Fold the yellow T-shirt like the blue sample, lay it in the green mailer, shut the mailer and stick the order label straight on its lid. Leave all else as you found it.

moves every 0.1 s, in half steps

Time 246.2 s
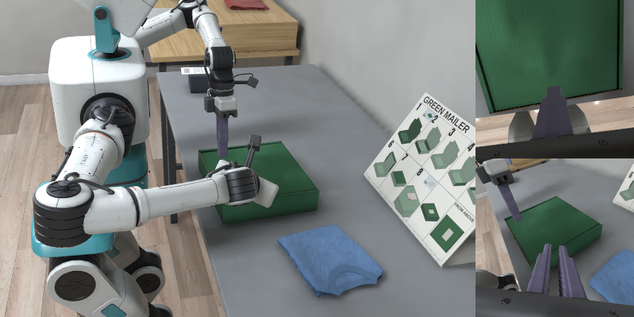C530 R513663501517552584590527465015e437621408 L493681560504599486530486406000e468603639

R516492501479524511500 L502480512
R516490501481524510500 L503480510
R514490502481524510500 L503478510e491486505
R513492500479524511504 L503478510e491486505
R513492500479524511500 L504480512e492490506
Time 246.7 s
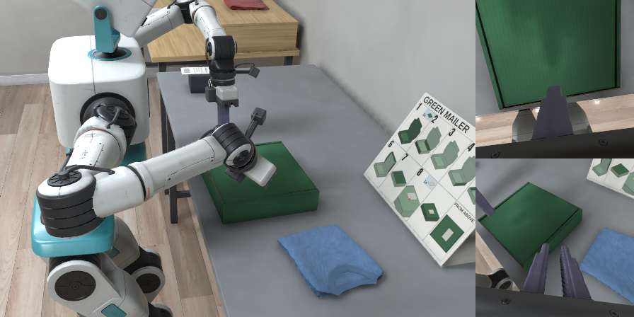C530 R517661501528569566576526441019e440617408 L494675563504599487530486406000e466600642

R515492499481526510500 L504480512
R515492499481526510500 L503478510
R512490498479526511504 L501478511
R512490498479526511500 L503480510
R512492498481524510500 L503480510
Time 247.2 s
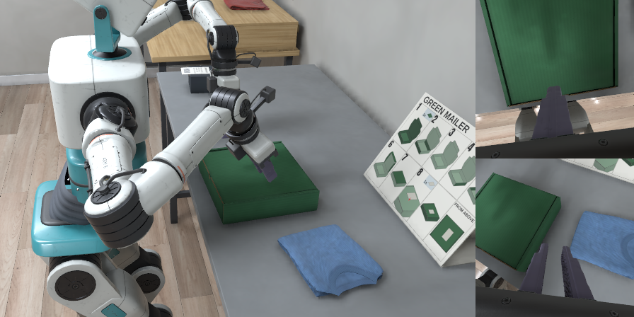C530 R520658501534584543557518420023e457622410 L495669566504599486530486406000e463598644

R512490498481524510500 L504478512
R512488498479526511503 L504478512
R512490498479526511500e604522561 L503480510
R512490496479524511500 L503480510
R509488495479524511500 L503478510
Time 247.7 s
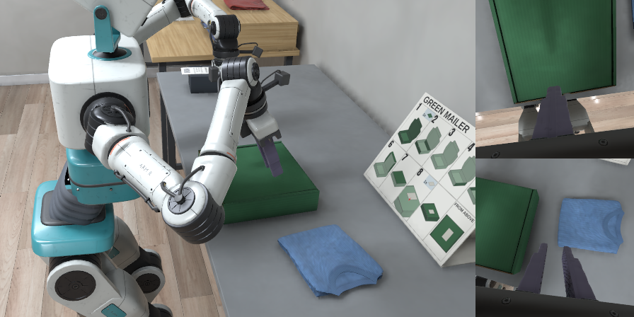C530 R524655500532593519535507407026e484631424 L496663568504599486530486406000e461597645

R508490498479524511500e563482555 L503480510e496498502
R506494499485514506500e535480532 L502488508e495496503
R502498499496504500503 Le496496502
hold
R499500498500500500500
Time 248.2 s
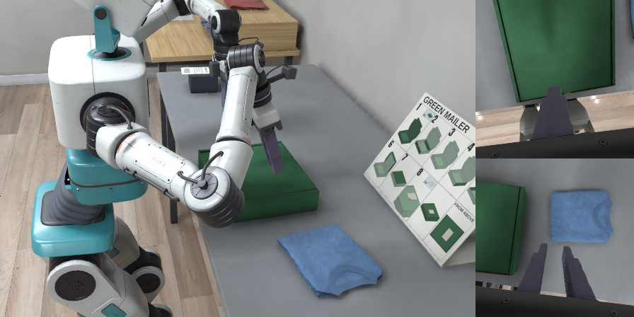C530 R525654500530595508526500404026e492628431 L496661570504599486530486406000e460596646

hold
hold
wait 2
B499500497
B498500489
B495500478
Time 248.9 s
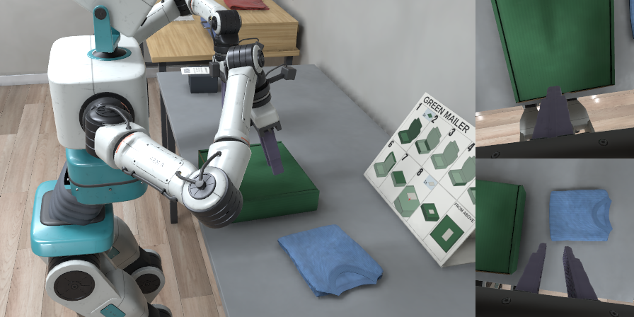C530 R524654498530595507525500403029e491628430 L496661569504599486528486405000e461596645

R499500498 L499500498 B492500467
B489500456
R499500498 L499500498500502500500 B487501447
R499500498 B486501439
L499498498 B484501433
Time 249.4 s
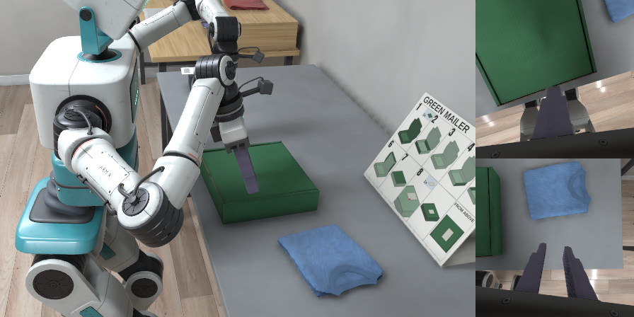C530 R508654477531595502507500400029e463628416 L494661551501599486510486402000e473596633

B483501428
R497500499 B482501426
B482501425
R500500500 B482502425
B483502427
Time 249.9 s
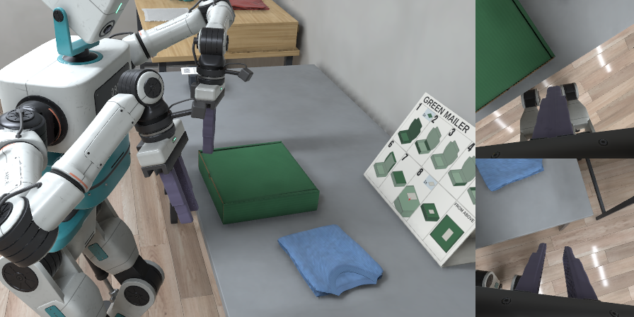C530 R476654450530595493479500402029e416628404 L483661525497599487482486403000e487596609

B484501432
B486501438
B487501445
B489500454
R501500502 B492500464
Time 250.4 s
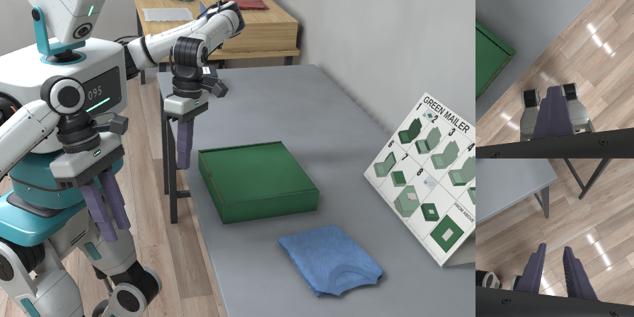C530 R446653436528595487457500410029e377628405 L470661507494599488460486409000e493596589

B495500475
L503502501 B497500486
R503500501 L502502504 B498500498
R503500501 L501500502 B497500511
B494500524
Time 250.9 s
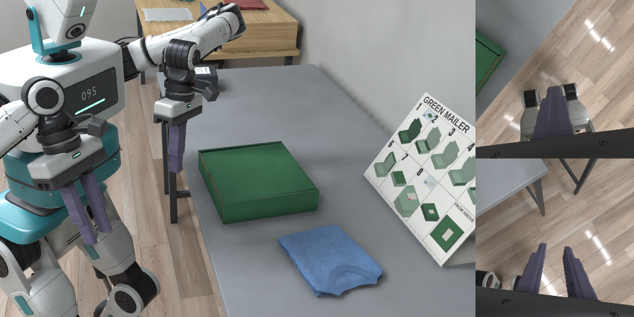C530 R441654435527595486454500411029e370628406 L467661505493599488457486411000e493596586

L501500502500498500500 B491500535
R501498502 B487499546
B485499556
B483499563
R501500502 B481499569
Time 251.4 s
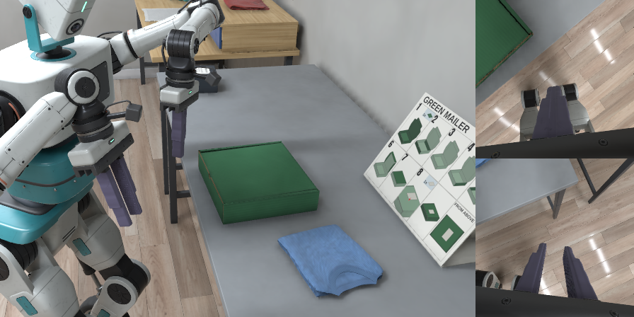C530 R454654450529595491471500404029e390628409 L466661525496599487475486404000e476596609

B480499573
B480499575
B481498574
L500500500 B481498571
B482499566
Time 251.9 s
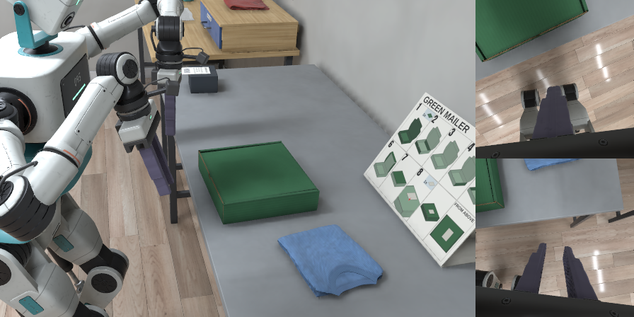C530 R467654478531595500499500400029e418628420 L458661553500599486503486401000e444596636

B484500559
B487499550
B490499540
B493500528
R499500498 B496500516
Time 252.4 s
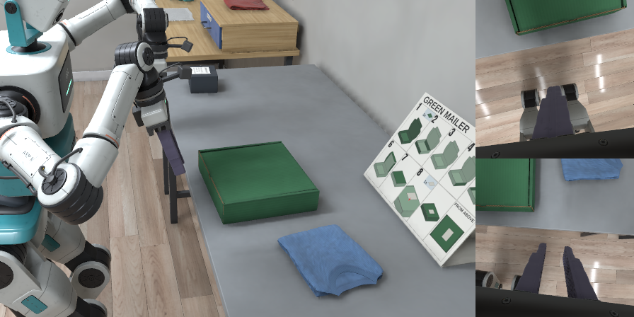C530 R471654497530595505517500401029e433628431 L448661568502599486521486403000e420596648

R498500496 L501500497
hold
R502502499
R501500502
hold
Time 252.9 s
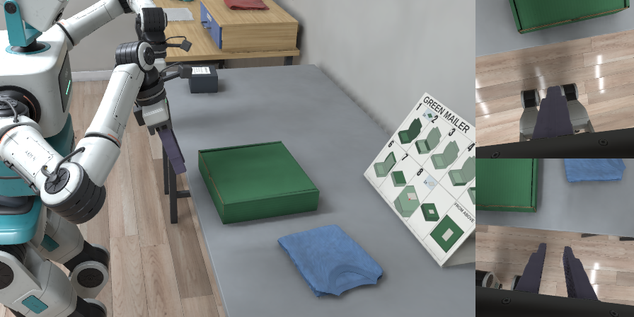C530 R471654497530595505518500402029e433628431 L448661569502599486521486403000e419596648

hold
hold
R500508500e500508500 L500508500e500508500
R500522500e500522500 L500522500e500522500
R500538500e500536500 L500538500e500536500
R500548500e497544499 L500548500e501544502
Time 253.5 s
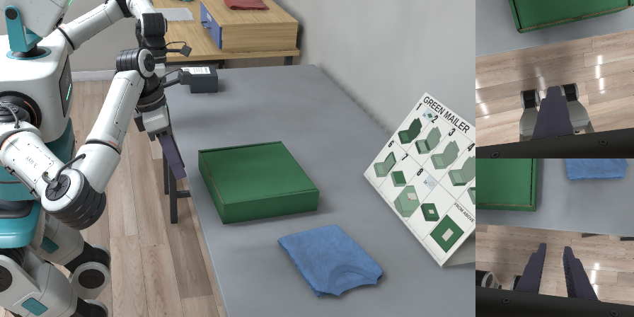C530 R471658497530595505518500402029e433633431 L448666569502599486522486403000e419600648

R500550500e496544497 L500550500e503546501
R500542500e499540498 L500542500e500540500
R500540500e500540500 L500540500e500540500
R500534500e503538501 L500532500e500538500
R500520500e505528504 L500518500e497526499
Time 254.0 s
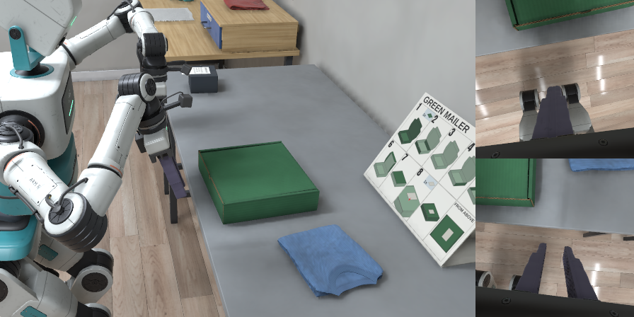C530 R471671497530595505518500402029e432644431 L448678569502599486522486403000e419612648

R500504500
hold
hold
hold
hold
L502502499
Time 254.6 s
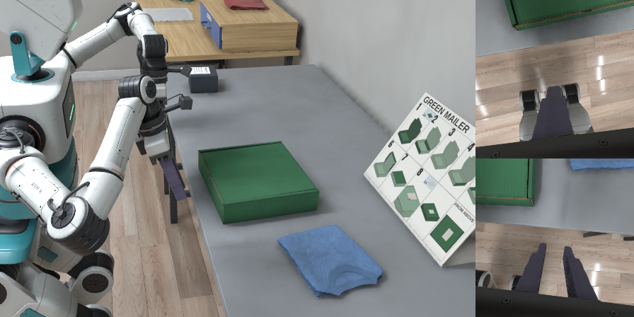C530 R471671497530595505518500402029e433645431 L448678569502599486522486403000e419613648

L508502498496498500500
L518502495487492498500
L529502494478488498500
L540502495473484496500
L555500498467478493500
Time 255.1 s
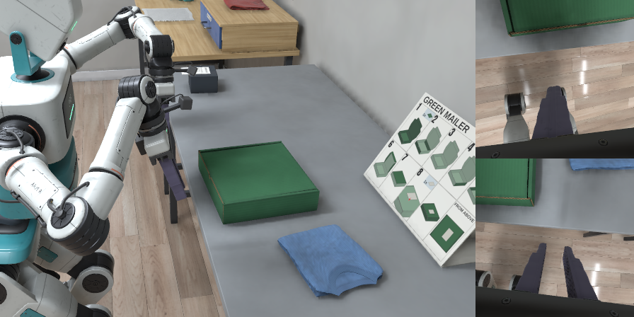C530 R471671497530595505518500402029e433645431 L454679567506596473529472409000e417618653

L570496504459474490500e470540554
L581494516455468487500
L593492535454462486500
L600492558455458483500
L605490587455454479500
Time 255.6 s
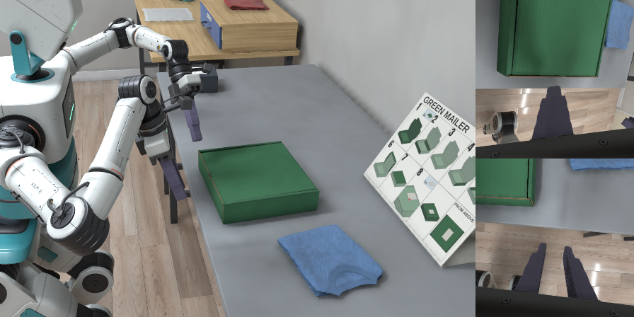C530 R471671497530595505518500402029e433645431 L478677575531575442549435442000e406632669

L602490616457450475500
L592494646461448473500
L576496670466446470500
L555498695474444468500
L529498711481444467500
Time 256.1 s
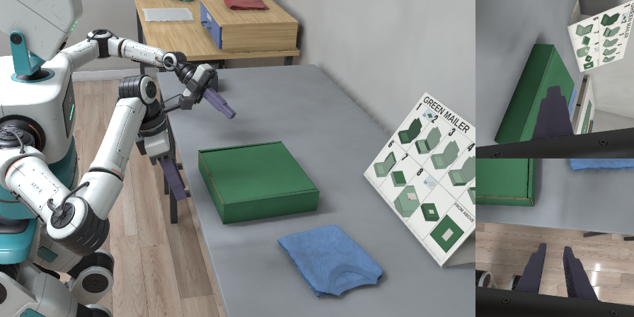C530 R471671497530595506518500402029e433645431 L501676618576541449544410493000e381646683

L502498716487444466500
L476494713494448467500
L453488703500454470500
L435484690506456472500
L424480669508462473500
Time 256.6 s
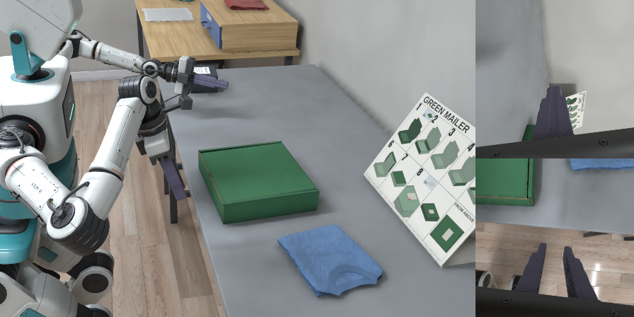C530 R471671497530595505518500402029e433645431 L492673674599512490513402511000e353646686

L420476644510468477500
L422472618512472480500
L428472592512478485500
L440476567511484487500
L457480547509488491500
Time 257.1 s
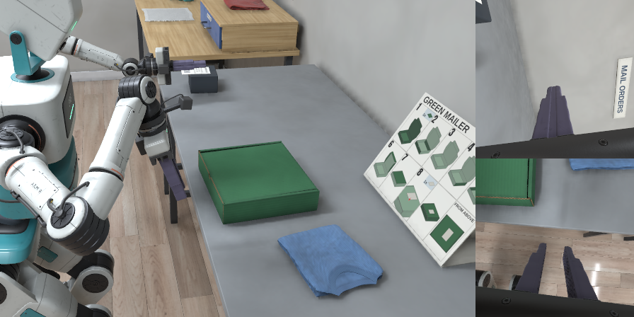C530 R471671497530595505518500402029e433645431 L472666704599494513494400501000e337641683

L473488530504492495500
L487496514
hold
L502500499
hold
hold
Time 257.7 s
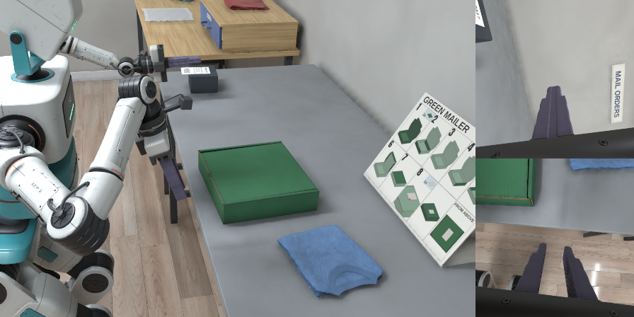C530 R471671497530595505518500402029e433645431 L468664708598492517492400499000e335640682

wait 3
L502500499
hold
hold
L496502505500500500510
L476514524501500502508
L456526546500498504511
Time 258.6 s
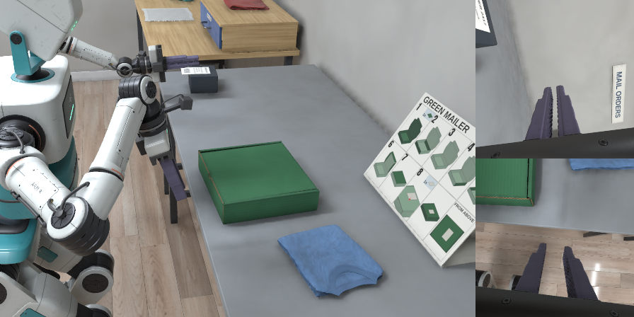C530 R471671497530595505518500402029e433645431 L465667712598493517493400499010e334639682

L447530555498500505500
L447532557498500505507
L447532557501500506500
L447530557501500506505
L448530556498498505500
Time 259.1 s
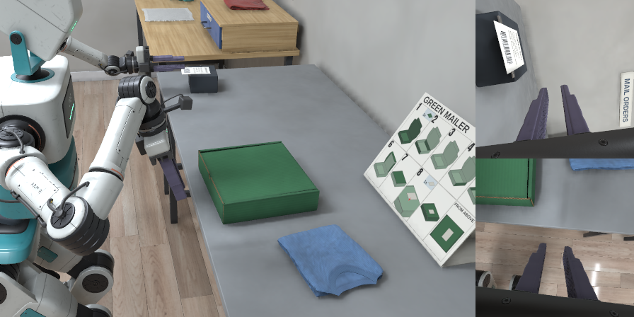C530 R471671497530595505518500402029e433645431 L450675728599498517498400499022e332636680

L449532554498498505500
L463536546500500504500
L480538540499500503503
L487538536499500503500
L486538534499498503500
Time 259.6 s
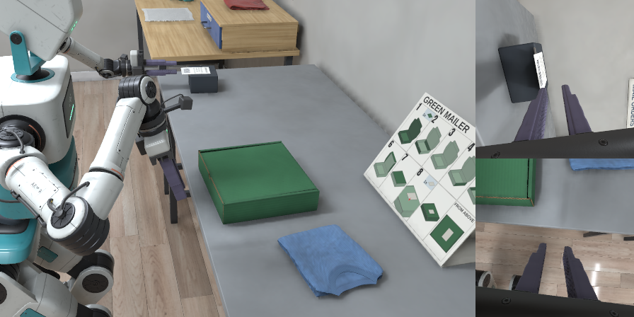C530 R471671497530595505518500402029e433645431 L442685740599502517502400500025e337638682

L487538536499498503500
L486536534
L491522521499500503500
hold
L501500502
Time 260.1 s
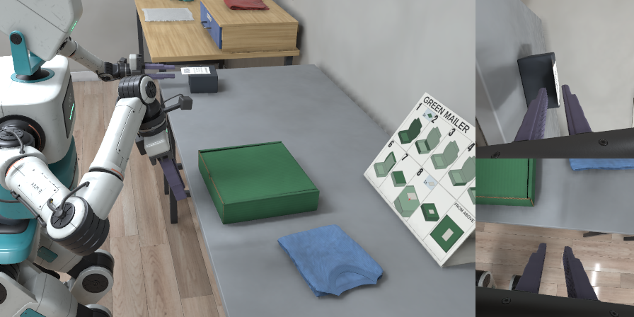C530 R471671497530595505518500402029e433645431 L440691745599503517503400501025e342642684

hold
hold
L510498502
L520498503502500499497
L526500502
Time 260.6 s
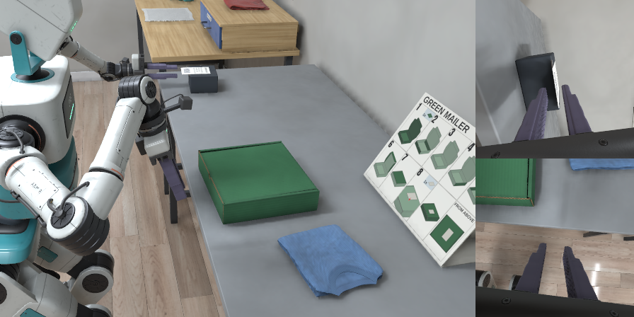C530 R471671497530595505518500402029e433645431 L443691746599503517503400500025e343643684

L524500503
L524498503
L524498503
L524500503499500498496
L522500504
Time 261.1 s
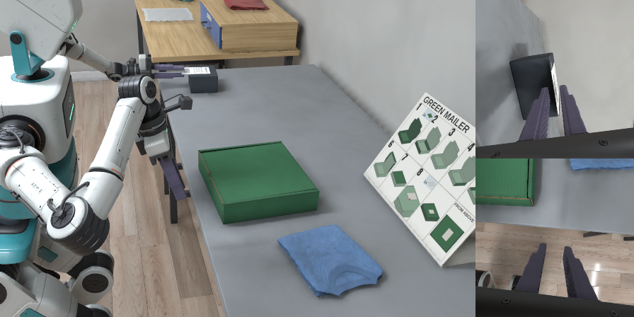C530 R471671497530595505518500402029e433645431 L450691746599502517502400500018e347646685

L513498502
hold
hold
L500500500500500500495
hold
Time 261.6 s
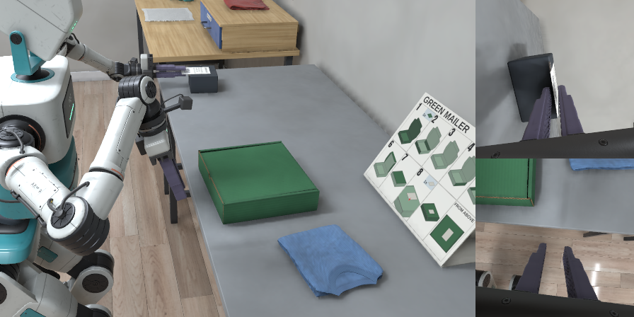C530 R471671497530595505518500402029e433645431 L451691747599502517502400500013e348647685

L500500500500500500496
hold
hold
hold
L500500500500500500497
hold
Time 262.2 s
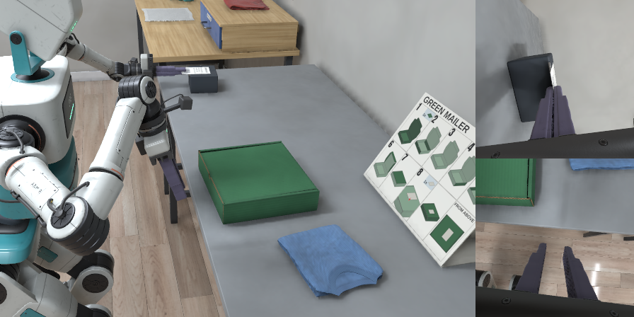C530 R471671497530595505518500402029e433645431 L451691747599502517502400500000e348647685

hold
hold
hold
hold
L499504503
hold
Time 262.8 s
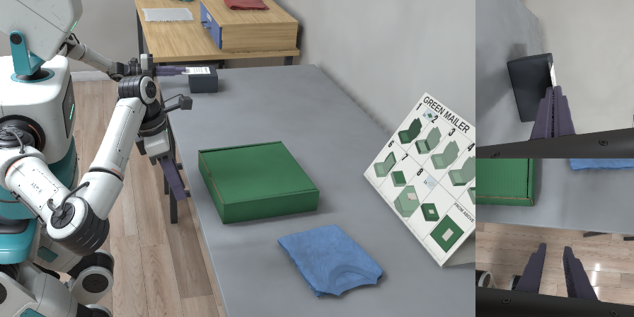C530 R471671497530595505518500402029e433645431 L451691747599502517502400500001e348647685

hold
L499502503501500502500
hold
L499500503500500504497
L499496503499500507500
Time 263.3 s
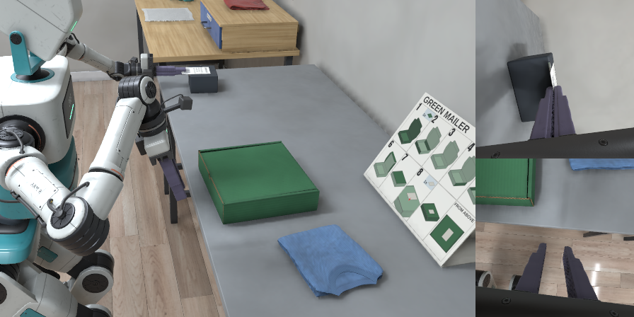C530 R471671497530595505518500402029e433645431 L451691747599504516504400500001e348647685

L501494502497500508500
L501492502499500507500
L501490502499500507500
L501492502499500507500
L501492502499500507500
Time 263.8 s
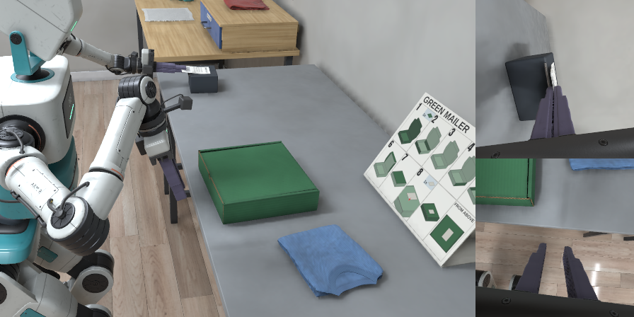C530 R471671497530595505518500402029e433645431 L451689747598511516511401501000e345644685

L502492504497500508500
L501490502499498507500
L501492502498498505500
L502496499499500503500
hold
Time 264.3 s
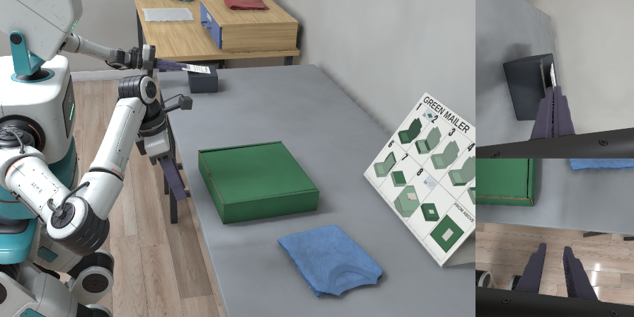C530 R471671497530595505518500402029e433645431 L451687747597516516516401502000e343642684

L500500500
hold
hold
hold
L500498500
hold
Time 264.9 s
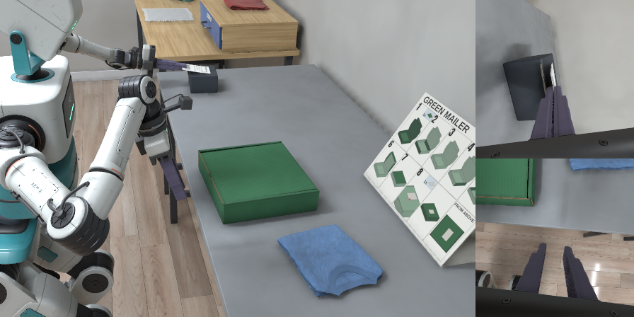C530 R471671497530595505518500402029e433645431 L451687747597516516516401502000e343642684

hold
hold
L502492499
L504484500
L504482500
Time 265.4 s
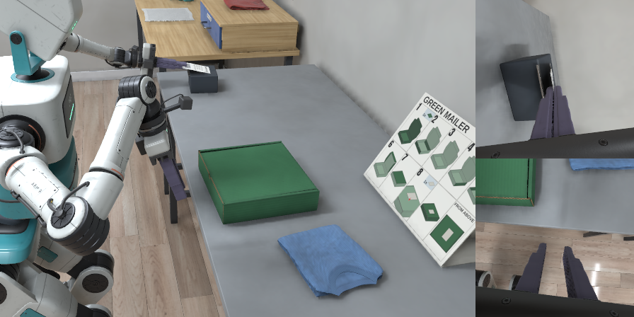C530 R471671497530595505518500402029e433645431 L452685747597516516516401502000e343641684

L504484500
L504482500
L504482498
L504482498498500496500e490504498
L505482497499500494500
